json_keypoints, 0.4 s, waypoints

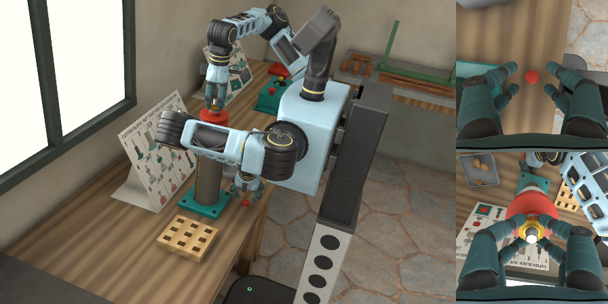R 339 -15 392, -1 0 -100, -25 97 0, 14, tips 19 -15 129, 19 15 130, -19 14 130, -19 -15 130. L 207 -74 53, 4 -42 -91, -99 -10 0, 39, tips 19 27 131, 19 -27 131, -19 -28 131, -19 27 131. Base. Camera -81 1073 954, 26 -80 -53, -92 -37 11
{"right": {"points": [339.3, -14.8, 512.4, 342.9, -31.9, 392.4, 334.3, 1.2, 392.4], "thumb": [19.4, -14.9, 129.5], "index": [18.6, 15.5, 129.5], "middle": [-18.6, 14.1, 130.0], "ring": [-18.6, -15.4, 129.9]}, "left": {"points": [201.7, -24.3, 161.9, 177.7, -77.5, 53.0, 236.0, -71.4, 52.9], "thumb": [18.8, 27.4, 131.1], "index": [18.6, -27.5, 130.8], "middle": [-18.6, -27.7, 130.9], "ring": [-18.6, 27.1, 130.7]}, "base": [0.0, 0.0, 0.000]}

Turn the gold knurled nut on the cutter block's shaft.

{"right": {"points": [339.1, -15.8, 513.0, 331.0, -22.8, 393.1, 345.0, -8.6, 393.0], "thumb": [18.6, -4.2, 125.1], "index": [18.6, -2.5, 121.2], "middle": [-18.6, -4.6, 121.1], "ring": [-18.6, 3.4, 121.0]}, "left": {"points": [201.6, -24.5, 161.8, 177.5, -77.6, 52.9, 236.1, -71.4, 52.8], "thumb": [18.8, 28.0, 131.0], "index": [18.6, -27.4, 130.7], "middle": [-18.6, -28.0, 131.2], "ring": [-18.6, 28.0, 130.6]}, "base": [-0.1, 0.1, 0.000]}
